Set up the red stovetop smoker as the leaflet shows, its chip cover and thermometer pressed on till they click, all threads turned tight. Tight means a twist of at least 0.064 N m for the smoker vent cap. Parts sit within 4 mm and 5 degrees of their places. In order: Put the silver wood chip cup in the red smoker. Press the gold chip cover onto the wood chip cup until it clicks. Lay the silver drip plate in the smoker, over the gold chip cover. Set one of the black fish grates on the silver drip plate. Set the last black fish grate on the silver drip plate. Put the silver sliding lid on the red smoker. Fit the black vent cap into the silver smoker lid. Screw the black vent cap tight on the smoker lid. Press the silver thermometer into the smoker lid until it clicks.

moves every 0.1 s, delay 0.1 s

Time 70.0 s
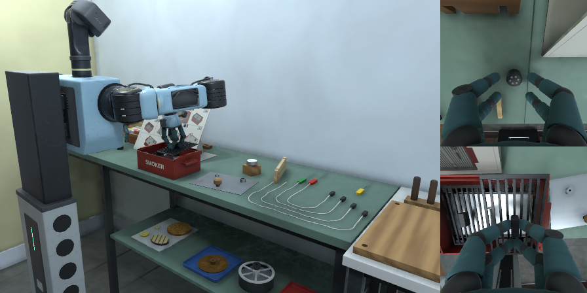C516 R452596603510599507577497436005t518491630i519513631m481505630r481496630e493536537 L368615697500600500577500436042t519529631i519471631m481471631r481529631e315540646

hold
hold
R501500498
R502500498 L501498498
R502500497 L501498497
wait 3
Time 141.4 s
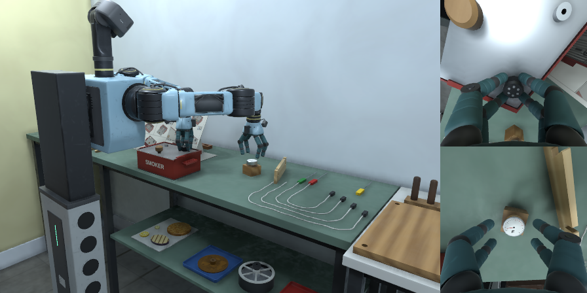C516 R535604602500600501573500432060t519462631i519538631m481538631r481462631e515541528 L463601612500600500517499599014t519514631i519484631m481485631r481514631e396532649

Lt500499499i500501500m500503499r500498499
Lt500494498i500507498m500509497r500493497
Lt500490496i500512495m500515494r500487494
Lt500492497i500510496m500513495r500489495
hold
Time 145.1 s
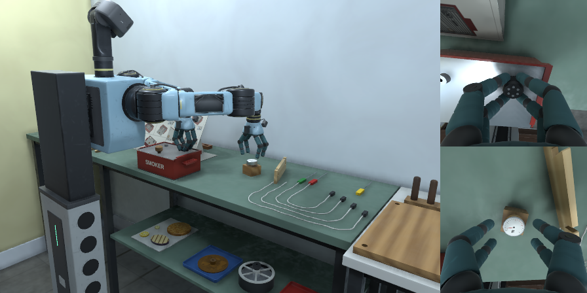C516 R534604602500600501573500432060t519462631i519538631m481538631r481462631e515541528 L463602612500600500578500437008t519511630i519487630m481487631r481511630e396535649

L499498500500530499500
L499498500500531499500
L499499500501530500500
L499499500501530500500
L499499500500530500500
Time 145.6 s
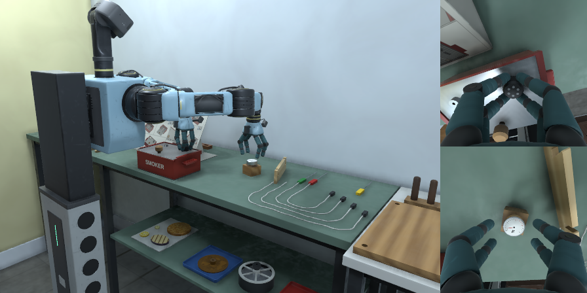C516 R534604602500600501573500432060t519462631i519538631m481538631r481462631e515541528 L462602612500600500548500412008t519511630i519487630m481488631r481511631e396535649

L499499500500530500500
L499499500500530500500
L499499500500529500500
L499499500500524500500i500515494m500514494r500485493
L499499499500518500500
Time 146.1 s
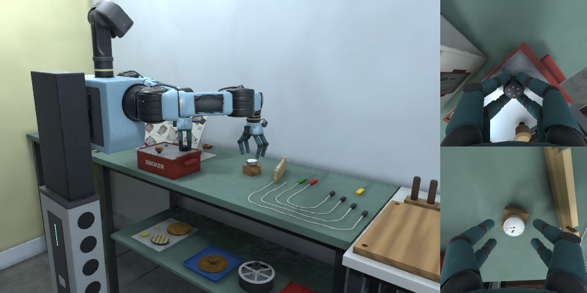C516 R535604602500600500573500432060t519462631i519538631m481538631r481462631e515541528 L462602612500600500506500400008t520511630i519487630m481490630r481511631e396536649

L499498499500514500500
L499499499500497500500m500511495r500485493
L499499500
hold
hold
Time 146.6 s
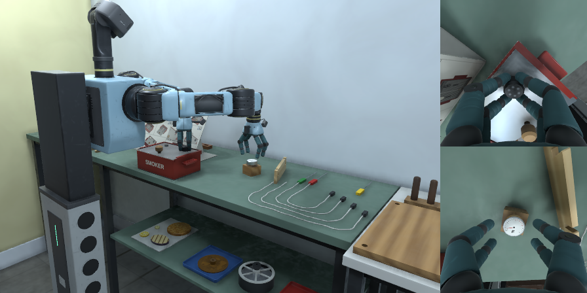C516 R535604602500600501573500432060t519462631i519538631m481538631r481462631e515541528 L462602612500600500503500400006t520510630i519488630m481491630r481511630e396536649

hold
L498499500500503500500
L498499500500506500500
hold
hold
hold
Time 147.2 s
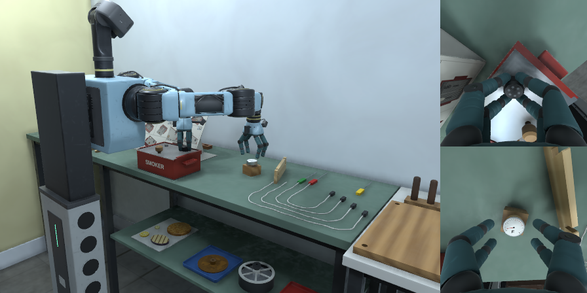C516 R535604602500600501573500432060t519462631i519538631m481538631r481462631e515541528 L462602612500600500500500400006t520510630i519488630m481491630r481511630e396536649

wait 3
L499498500
hold
hold
L499497500t499496499i500507497m500505498r500493497
L499496500t500501500i500501500m500501500r500499500
L499491500t500502500i500498500m500498500r500502500
L498486500t499504500i500496500m500496500r500504500
L496479502t499508501i500493500m500490500r500507500
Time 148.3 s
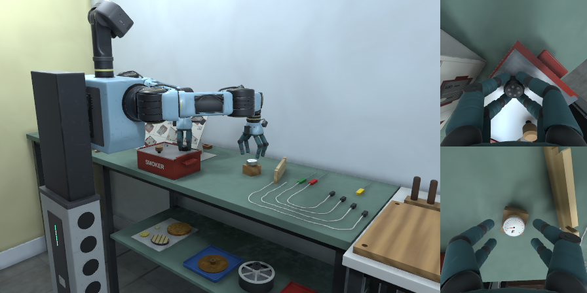C516 R535604602500600500573500432060t519462631i519538631m481538631r481462631e515541528 L462601613500600500499500400010t521512630i519486631m481489631r481514631e396536649

L491476505t498508500i500492500m500490499r500507499
L479480514i500496501m500493500r500505500
L467485525t499503500m500497500r500502500
L456490535
L449493540t500500501
